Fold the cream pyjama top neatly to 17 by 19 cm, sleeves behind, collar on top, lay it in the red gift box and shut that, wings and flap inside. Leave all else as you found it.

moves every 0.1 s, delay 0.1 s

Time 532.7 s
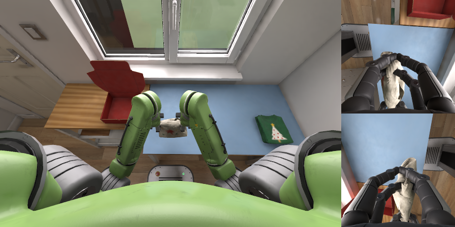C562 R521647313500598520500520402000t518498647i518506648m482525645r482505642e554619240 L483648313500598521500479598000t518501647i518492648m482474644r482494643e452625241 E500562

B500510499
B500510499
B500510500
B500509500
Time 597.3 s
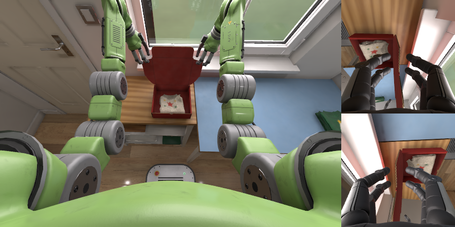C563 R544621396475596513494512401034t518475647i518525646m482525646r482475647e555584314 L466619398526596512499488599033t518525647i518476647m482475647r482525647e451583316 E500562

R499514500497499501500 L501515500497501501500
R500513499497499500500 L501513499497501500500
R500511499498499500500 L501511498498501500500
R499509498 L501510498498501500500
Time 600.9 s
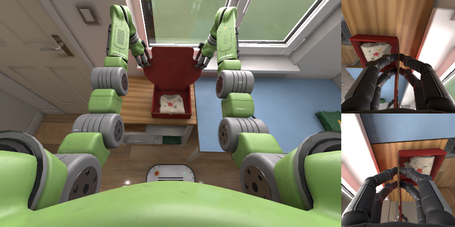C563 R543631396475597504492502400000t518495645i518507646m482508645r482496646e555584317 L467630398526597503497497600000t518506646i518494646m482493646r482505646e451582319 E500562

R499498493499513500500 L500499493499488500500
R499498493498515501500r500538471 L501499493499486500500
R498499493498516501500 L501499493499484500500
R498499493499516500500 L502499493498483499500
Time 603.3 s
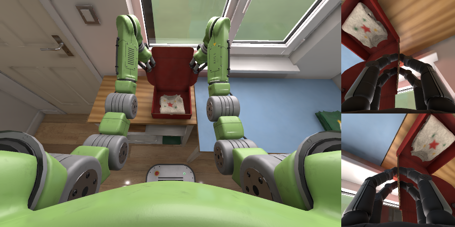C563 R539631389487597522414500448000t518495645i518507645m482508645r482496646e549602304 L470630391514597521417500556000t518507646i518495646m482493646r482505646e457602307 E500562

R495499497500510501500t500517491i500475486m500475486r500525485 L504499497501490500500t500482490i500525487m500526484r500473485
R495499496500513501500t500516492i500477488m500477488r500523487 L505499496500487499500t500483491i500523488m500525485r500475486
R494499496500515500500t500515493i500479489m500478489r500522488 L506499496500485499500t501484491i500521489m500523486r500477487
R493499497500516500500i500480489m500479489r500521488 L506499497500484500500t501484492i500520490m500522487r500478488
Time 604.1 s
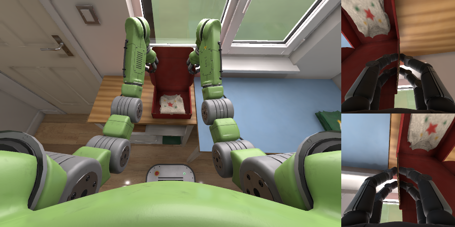C563 R536631388497597525401500488000t518494646i518507646m482508646r482495646e545605303 L474630390504597525401500517000t518508646i518494646m482493646r482506647e461605305 E500562

R493499498500516500500 L506499498501483500500i500517492
R493498499500516500500t500513493 L506499499501483500500
R493498500500517500500 L506499500500483500500
R493499500500517500500 L506500500500484500500
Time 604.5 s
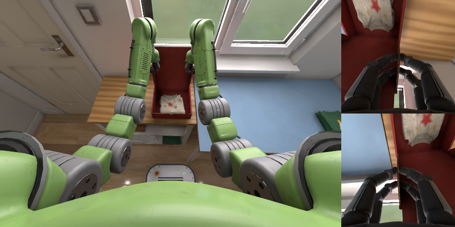C563 R533631388504597525401500513000t518494646i518507646m482508646r482495646e542605303 L476630390497597526400500491000t518508646i518494646m482492646r482506647e464605305 E500562

R493499500500516500500 L506500500500484500500
R494499500500514500500 L505499500500486500500
R495499500500512500500 L504499500500488500500
R496498500500509501500 L503499500501491500500
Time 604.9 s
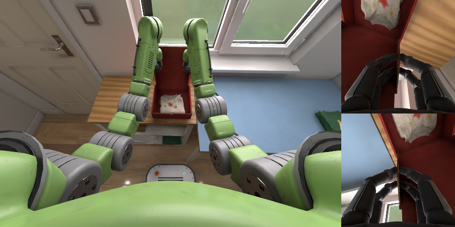C563 R531631388509597524406500533000t518494646i518507646m482508646r482495646e539604305 L478630390492597524404500472000t518508646i518494646m482492646r482506647e467604307 E500562

R497498500500506500500 L502499499501494500500
R498499499500503500500
hold
hold
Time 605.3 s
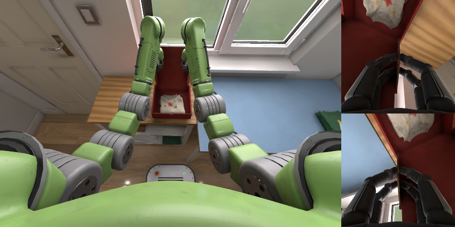C563 R530631389511597523410500543000t518494646i518507646m482508646r482495646e538603305 L479630390490597524407500462000t518508646i518494646m482492646r482506647e468603307 E500562

hold
R501498498500498500500t500507497i500491496m500490496r500510496 L500499499500501500500t500493497i500509497m500511495r500490496
R502498498501497500500t500499500i500499500m500499500r500501500 L499500498500503499500t500501500i500501500m500501500r500499500
R502498498501495500500i500501500m500501500r500499500 L498500498501505499500i500499500m500499500r500501500
R502498498500492500500t500499500i500502500m500501500r500499500 L497500497501507500500t500501500i500498500m500499500r500501500
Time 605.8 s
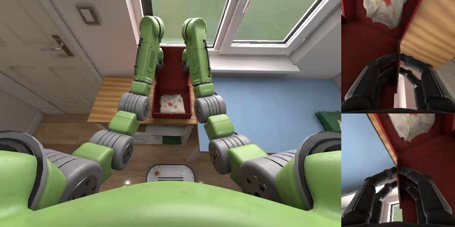C563 R531631389510596524408500540000t518491647i518508646m482509647r482494647e538604305 L478630390492597524406501465000t518510647i518494647m482491647r482507647e468603307 E500562

R503499498500491500500t500499499i500503499m500502499r500499499 L496500497500509500500t500501499i500497499m500498499r500502499
R503499498500490500500t500499499i500503500m500503500r500498499 L496500498500510500500t500501499i500497499m500498499r500502499
R503499497500490500500t500493499i500509500m500508500r500489499 L497499499500510500500t500507499i500490500m500492500r500510499
R503499497500490500500t500487499i500514501m500513501r500483500 L497499498500510500500t500514499i500485500m500487500r500515500
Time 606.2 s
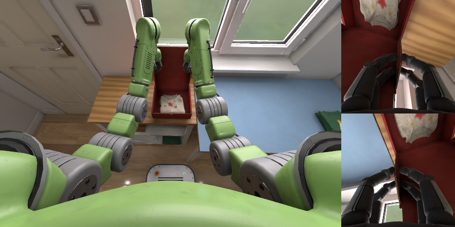C563 R532631388507596525404500526007t518487647i518511646m482512646r482491647e540604304 L477630390495597526402501478006t518513647i518491646m482489646r482509646e466605306 E500562

R503499498500490500500t500483499i500514501m500514500r500484500 L496499498500510500500t501518499i500484500m500486500r500516500
R503499498500490500500t500486498m500509500 L497499498500510500500t501514499i500489500
R504499498500491500500t500492499i500505500 L497499498500509500500t501508499
R503499498500492500500 L497499498500508500500t500503500i500502500m500502500r500498500
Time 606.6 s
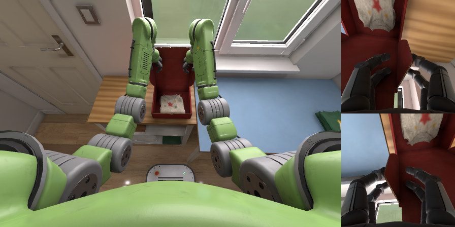C563 R533631388503597526401500512041t518468645i518525647m482526647r482474646e542605303 L476630390499597526400500493043t519533646i518475646m482475646r482525646e464605306 E500562

R502499499500494500500t500501500 L498499498500507500500t500492500i500511498m500511498r500489498
R501499499500495500500t500505501 L498499499500505500500t499485498i500517495m500517495r500483495
R501499498t500506501 Lt500484497i500518494m500518494r500481494
Rt500506501 Lt500498501i500490502m500490502r500510502
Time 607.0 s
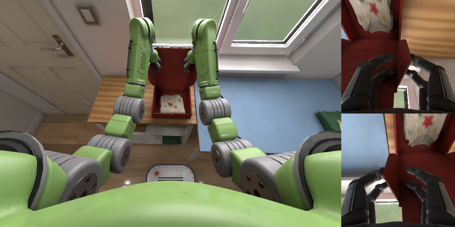C563 R534631388501597526400500503042t518469646i518526647m482526647r482473646e543605303 L475630390501597526400500503022t518525645i518487643m482487643r482513643e463605305 E500562

Rt500505500 Lt500504503r500517505
Rt500505500 Lt500505503r500518504
L500499498t500503501r500507501
Lr500501500
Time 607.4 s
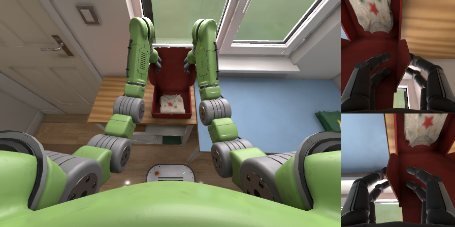C563 R534631388501597526400500503037t518474647i518526647m482526647r482473646e543605303 L475630390501597526400500502036t519527647i518475646m482475646r482527647e463605306 E500562

hold
hold
Lt500499500
Rt501496500i500505500m500505500r500496500 Lt500505500i500494501m500494501r500505500
Rt501488500i500510500m500511500r500490500 Lt500512499i500488500m500488500r500511500
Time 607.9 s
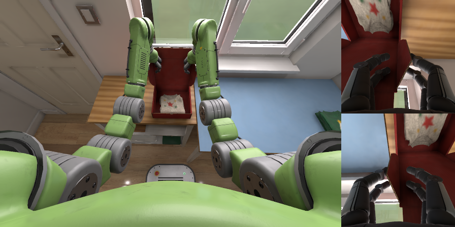C563 R534631388501597526400500503036t518474647i518527647m482527647r482473646e543605303 L475630390501597526400500502039t519528647i518474646m482474646r482527647e463605305 E500562

Rt500481499i500515500m500515500r500485500 Lt500519499i500484500m500484500r500516500
Rt500480499i500517500m500517500r500483500 Lt500516499i500482500m500482500r500518500
Rt500488500i500514500m500513500r500487500 Lt500509500
Rt500495500r500492500
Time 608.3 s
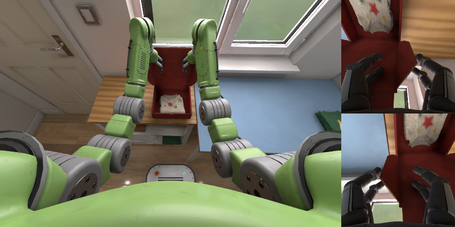C563 R534631388501597526400500503074t519453646i518543647m482544647r482457647e543605303 L475630390501597526400501502077t519548646i518455647m482456647r482545647e463605305 E500562

hold
hold
Lt500499500
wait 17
L500499499
hold
hold
R500495498t500504500i500498500m500498500r500503500 L500495498t500497500i500503500m500502500r500498500
R500491497500499500500t500506500i500496500m500496500r500505500 L500491497501501501500t500492500i500508500m500508500r500492500
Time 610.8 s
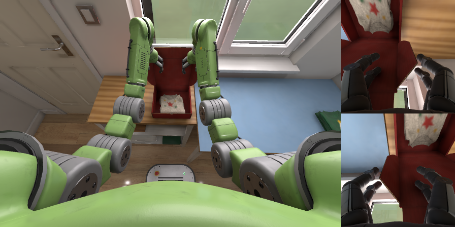C563 R534631388501597526400500503082t519451646i518549647m482548647r482451647e543605303 L475630390501597526400500502082t519549647i518451647m482451647r482549647e463605306 E500562

R500486495500498500500i500496500m500496500r500505500 L500487495501502501500t500489500i500512500m500512500r500489500
R500483494500498500500t500503500i500495500m500495500r500505500 L499483494500502501500t500491500i500512500m500512500r500488500
R501480494500498499500t500504500i500495500m500495500r500505500 L500480493500502501500t500503500i500512500m500512500r500488500
R501479494500497499500t500504500i500495500m500495500r500505500 L500479493500502501500t500500499i500503500m500503500r500496500
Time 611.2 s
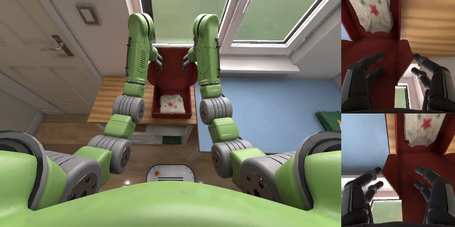C563 R534626386500597526400500500072t519457646i518545647m482544647r482456647e543603303 L475625388501596526400499505061t519539647i518462647m482462647r482539647e463603305 E500562

R501481493500497499500t500505500i500495500m500495500r500505500 L500481493500503501500t500491499i500509498m500509498r500491498
R501484493500497499500t500505500i500495500m500495500r500505500 L500482492500505502500t500480496i500520494m500520494r500480494
R501488493500494499500t500505500i500495500m500495500r500505500 L501483492500507503500t500498500i500504500m500504500r500496500
R503492494501491500500t500505500i500495500m500495500r500505500 L501485492501510503500t500500501
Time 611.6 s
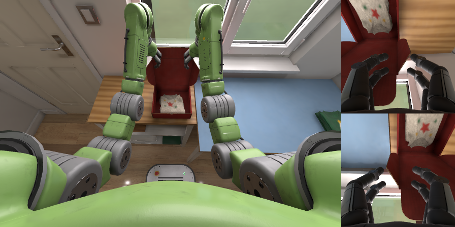C563 R535618385500596526400501497062t519462646i518540647m482539647r482462647e543598302 L475618386500596527400498509048t519534646i518471646m482471646r482530646e463598305 E500562

R505495494501489500500t500505500i500495500m500495500r500505500 L503486492502511503500t500500502
R506496493501487499500t500505500i500495500m500495500r500505500 L504486492502512504500
R508496493502487499500t500505500i500495500m500495500r500505500 L505487492502513504500
R509496494502487499500t500505500i500495500m500495500r500505500 L505488492502513504500
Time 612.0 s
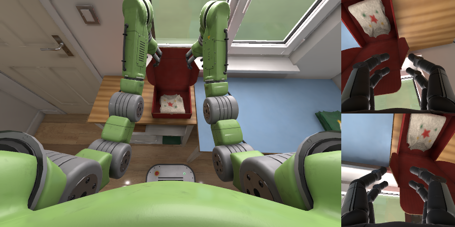C563 R536615382497596527402503480048t519469646i518533647m482533647r482468647e545597300 L476611383499596529404492526040t519528646i518473646m482473646r482528646e464595302 E500562

R510496495501487499500t500505500i500494500m500494500r500505500 L506489493501513504500
R510497495501487499500t500505500i500494500m500494500r500505500 L506490493501513504500
R510498495502488499500t500505500i500494500m500494500r500505500 L506491494502513504500
R510499495502487499500t500505500i500494500m500494500r500505500 L506492495502513505500
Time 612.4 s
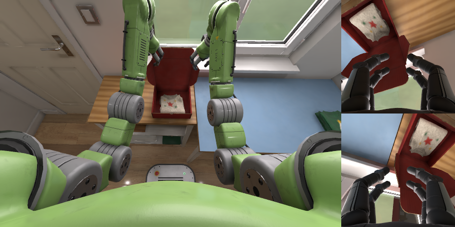C563 R541614380492595529408504461035t519475646i518527647m482526647r482474647e548597298 L479606380500595531411485544039t519528647i518473646m482472646r482528646e465592300 E500562

R511498496502487499500t500505500i500494500m500494500r500505500 L506492496502513505500
R510498497501487499500t500504500i500494500m500494500r500505500 L506493497502513504500
R509498498502488499500t500504500i500494500m500494500r500505500 L506493498502513504500
R508499499502487499500t500504500i500494500m500494500r500505500 L506493499501513505500
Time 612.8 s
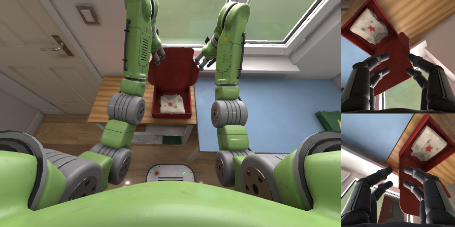C563 R545614379488595529417507444022t519481646i518520647m482519647r482480647e552597297 L481603379500594534423478560039t519528647i518473646m482472646r482528646e466591298 E500562

R508501499502487499500t500504500i500494500m500494500r500505500 L506493500501512505500
R508501500502487499500t500504500i500494500m500494500r500505500 L506493500501512505500
R509502501503488499500t500504500r500505500 L506494500501513505500
R509503502503488499500t500502499i500495498m500495498r500505498 L506493501501513505500
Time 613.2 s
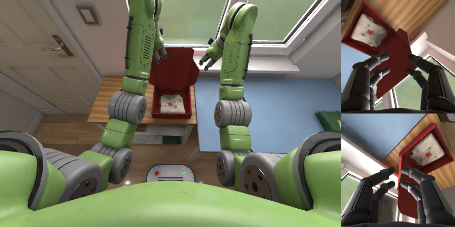C563 R549614379484594529430510429010t519486646i518513647m482512647r482486647e555597296 L484601380499593536438472573039t519528647i518473646m482472646r482528646e468589298 E500562

R508504502502487499500t500510496i500485493m500485493r500515494 L506493502501513505500
R508504503502487499500t500501500i500497499m500497499r500503499 L506494502501513505500
R507505504503487499500t500506498i500491496m500491496r500509496 L506495503501513505500
R507506504503488499500t499500500i500500501m500499500r500501500 L505495504502512504500
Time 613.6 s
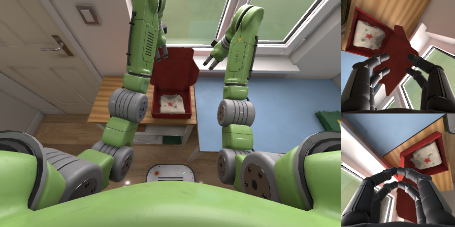C563 R552616381479593529445513417000t519492645i518505644m482505645r482493645e557597297 L487598381499593537456467583039t519528647i518473646m482472646r482528646e469586298 E500562

R506506504502488499500t500499501i500505502m500504502r500498502 L506497504502512504500
R505507504503487499500 L506497504501513505500
R503509505503487500500t500499501 L506498506501513505500
R502510506503488500500m500502500r500499500 L507500510501512505500
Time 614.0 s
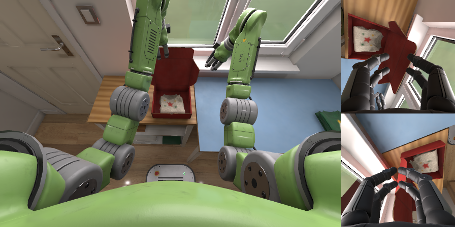C563 R555619383475593528462517409002t519491646i518508646m482508646r482491646e560597298 L490597383500592539475463589039t519528647i518473646m482472646r482528646e471584299 E500562

R502514507503489499500 L507502516500511505500
R502517507503489499500 L506505521499511504500
R501517507502490500500 L504507519499510503500
R500516506502492500500 L502508514500508503500
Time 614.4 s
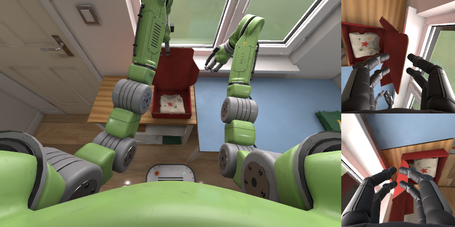C563 R556625387471592527479521404004t518490647i518509646m482510646r482490646e562599300 L493598391500593538495462592039t519528647i518472646m482472646r482528646e473581304 E500562

R499513503503493500500 L500511507500504502500
R498512501503493499500 L500513502499502500500
R497511500502494499500 L499515500499500500500
R497509500501495500500 L498516499499500500500
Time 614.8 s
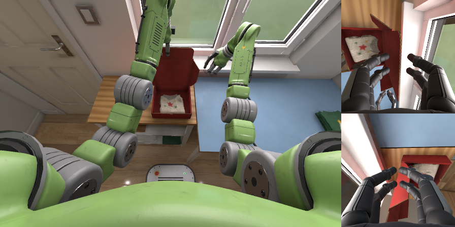C563 R556632389468591526491524403004t518490647i518510646m482510646r482490646e562601301 L494603395500593536503464593039t519528647i518472646m482472646r482528646e473581307 E500562

R497508501501496500500 L499514499499500500500
R498506501501497500500 L499510500499500500500
R498503499 L499505499
L499501498
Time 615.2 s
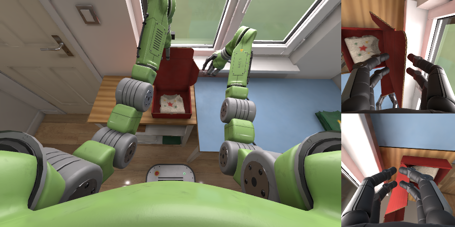C563 R555636390466591525497525403004t518490647i518510646m482510646r482490646e562602301 L494609395500594535503465594039t519528647i518472646m482472646r482528646e473584307 E500562

hold
hold
hold
hold
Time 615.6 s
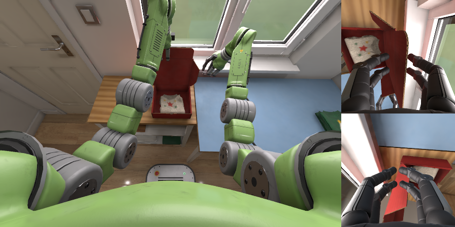C563 R555636390466591525497526403004t518490647i518510646m482510646r482490646e562602301 L494610395500594535503465594039t519528647i518472646m482472646r482528646e473585307 E500562

hold
L498500499
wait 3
L499499498t500495500i500504500m500505500r500495500
L499499497500500499500
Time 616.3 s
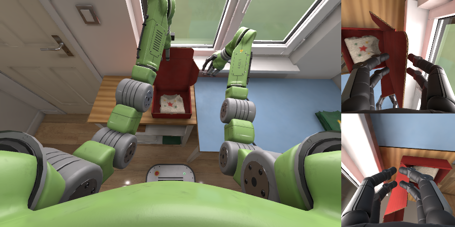C563 R555636390466591525497526403004t518490647i518510646m482510646r482490646e562602301 L494610395500594535503465594039t519528647i518472646m482472646r482528646e473585307 E500562

Re499495500 Lt500495500i500504500e499490498
Lt500495500i500504500m500505500r500495500
Lt500495500i500504500r500495500
Lt500495500i500504500m500505500
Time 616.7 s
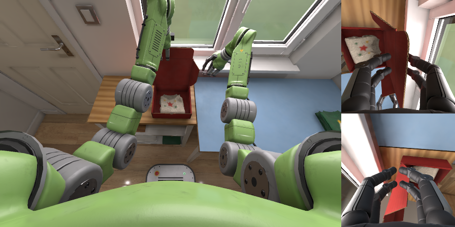C563 R555636390466591525497526403004t518490647i518510646m482510646r482490646e562601301 L494610395501594534503466594028t519521647i518477646m482478646r482523646e473585307 E500562

Lt500495500i500504500m500505500r500495500
Lt500495500i500504500m500505500r500496500
Lt500495500i500504500m500505500r500495500
Lt500495500i500504500m500505500r500495500
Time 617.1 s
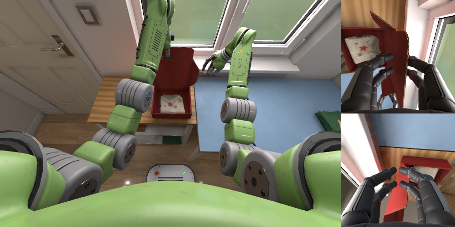C563 R555636390466591525497526403004t518490647i518510646m482510646r482490646e562601301 L494610395501594534503466594017t519514647i518482646m482484646r482517646e472585307 E500562

Lt500495500i500504500m500505500r500495500
Lt500495500i500504500m500505500r500495500
Lt500495500i500504500m500505500r500495500
Lt500495500i500504500m500505500r500495500
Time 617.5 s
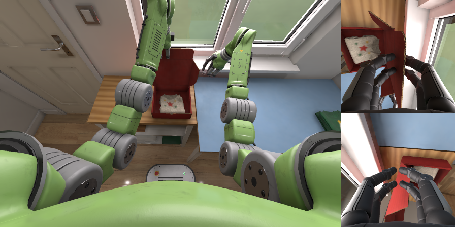C563 R555636390466591525497526403004t518490647i518510646m482510646r482490646e562601301 L494610395501594534503466594008t519509647i518486646m482489647r482512647e473584307 E500562

Lt500500499i500504500m500500499r500495500
Lt500501499i500504500m500500499r500496500
Re500500502 L499500497502500500500t500498499i500500499m500502499r500499499e499497495
L499500496504500500500t500488495i500512494m500515494r500487493
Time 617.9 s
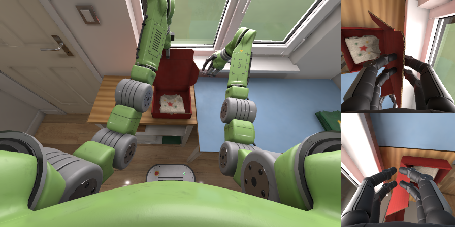C563 R555636390466591525497526403004t518490647i518510646m482510646r482490646e562601301 L494610395501594534503466594002t519508647i518490647m482490647r482508647e472584307 E500562

L499500495507500500500t500480490i500524487m500527486r500474485
L499501495509500500500t500475485i500533480m500535478r500466478
L499501494512500500500i500531481r500467478
L499502494514500500500m500533479
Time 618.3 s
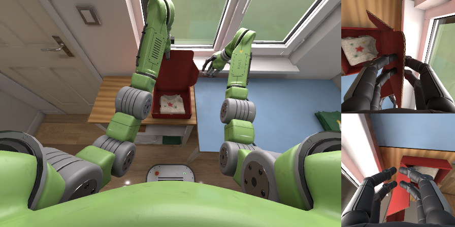C563 R555637390466591525497526403004t518490647i518510646m482510646r482490646e562602301 L494611394500590543503457590000t519505646i518492645m482492646r482506646e472590301 E500562

L499503494515499500500
L499504494516499500500
L499505494516500499500
L499506494517500500500
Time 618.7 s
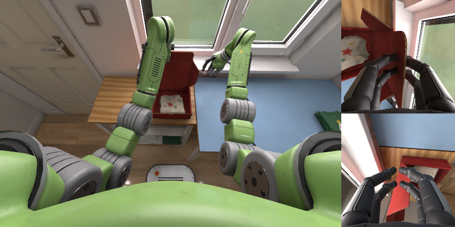C563 R555637390466591525497526403004t518490647i518510646m482510646r482490646e562602301 L494611392500579562503438579000t519506646i518492645m482493646r482506646e471603292 E500562

L499507495517500500500
L500507495517500500500
L499508495517500500500
L499509496517500500500
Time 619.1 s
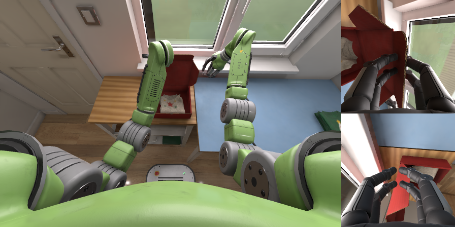C562 R555637390466591525497526403004t518490647i518510646m482510646r482490646e562602302 L494612391501562579503421562000t519506646i518492645m482493646r482506646e468615281 E500562

L499509497516499500500m500532480
L499509497516499500500
L499510497516500500500
L500510497515500500500
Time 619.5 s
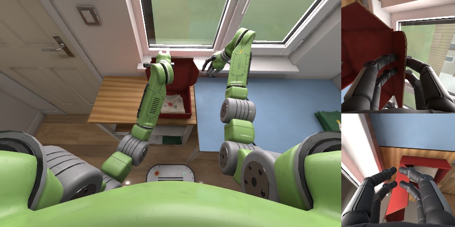C562 R555637390466591525497526403004t518490647i518510646m482510646r482490646e562602302 L494614390500541591502409541000t519506646i518493645m482493646r482506646e465625271 E500562

L500509498513500500500
L500508498511500500500
L500507499508500500500
L500507500506500500500
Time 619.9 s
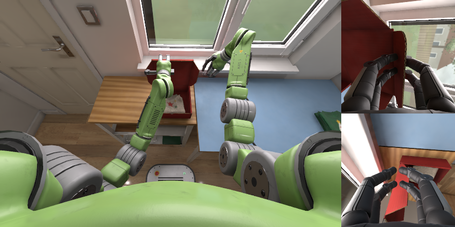C562 R555637390466591525497526403004t518490647i518510646m482510646r482490646e563602302 L494616389500522597502403522000t519506646i518493645m482493646r482506646e462632264 E500562

hold
hold
hold
L500507500501500500500i500529482m500531481r500466477
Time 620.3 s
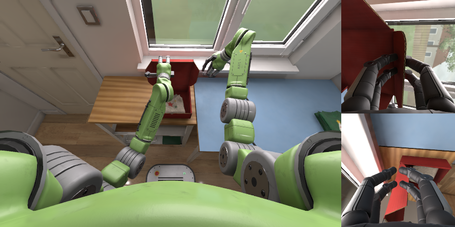C562 R555637390466591525497526403004t518490647i518510646m482510646r482490646e562602302 L494616388501517599502401517000t519506646i518493645m482493646r482506646e462633262 E500562

L500509500503500500500
L500511499505500500500
L500511499507500500500
L500512500509500500500
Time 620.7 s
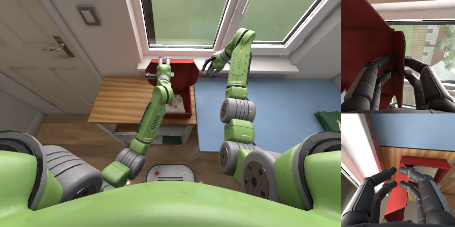C562 R555637390466591525497526403004t518490647i518510646m482510646r482490646e562602302 L494617388501512599502401512000t519506646i518493645m482494646r482506646e461635261 E500562

L500512500511500500500
L500513500512500500500
L500513500513500500500
L500513500513500500500
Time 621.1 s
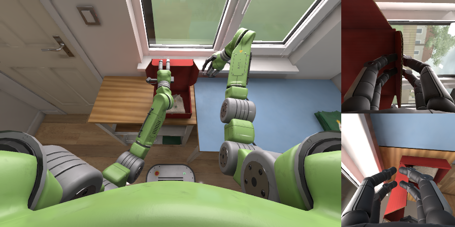C562 R555637390466591525497526403004t518490647i518510646m482510646r482490646e562602302 L494619388501495600502400495000t519505646i518493645m482493646r482506646e460639258 E500562

L500513501512500500500
L500513501512500500500
L500512502512499500500
L500512502512500500500
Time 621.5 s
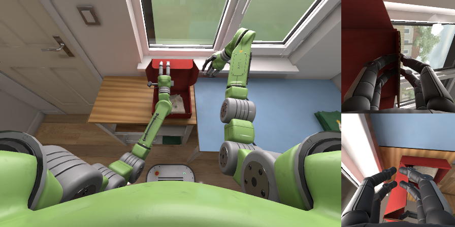C562 R555637390466591525497526403004t518490647i518510646m482510646r482490646e562602302 L494622388500475597502403475000t519505646i518493645m482493646r482506646e460643258 E500562

L500512502513500500500
L500512502512500501500
L500512503512500501500
L500511503510500500500e506500517
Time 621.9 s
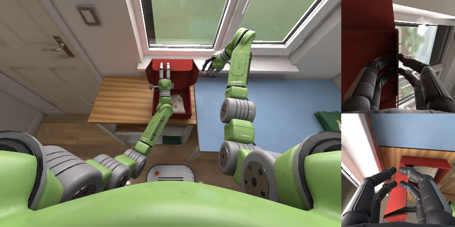C562 R555637390466591525497526403004t518490647i518510646m482510646r482490646e562602302 L494624389500456590502410456000t519505646i518492645m482493646r482506646e461644263 E500562

L500510502508500500500
L500509501506500501500
L500507501504500501500
hold
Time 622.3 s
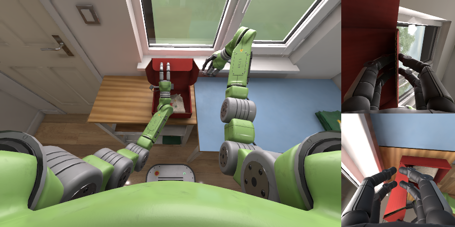C562 R555636390466591525497526403004t518490647i518510646m482510646r482490646e562602302 L494624390500445583502417445000t519505646i518492646m482493646r482506646e464642269 E500562

hold
L500506499499500500500
Li500531480r500467477
hold
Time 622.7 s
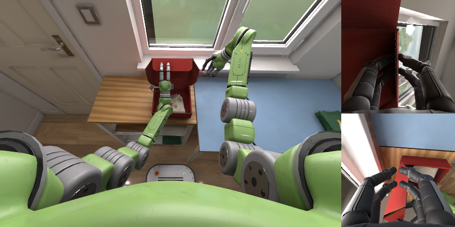C562 R555636390466591525497526403004t518490647i518510646m482510646r482490646e562602302 L494625390500442581502419442000t519505646i518492646m482493646r482506646e464642270 E500562

hold
L501505499496500501500
L501505498492500501500
L500503497489500501500
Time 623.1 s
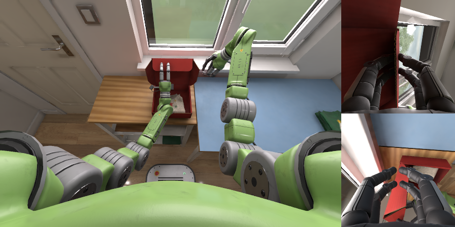C562 R555636390466591525497526403004t518490647i518510646m482510646r482490646e563602302 L494625390500444583502417444000t519505646i518492646m482493646r482506646e464642269 E500562

L500500496486499501500
L500498496484499501500
L500498497484500500500t500478487m500532479
L500497497484500500500
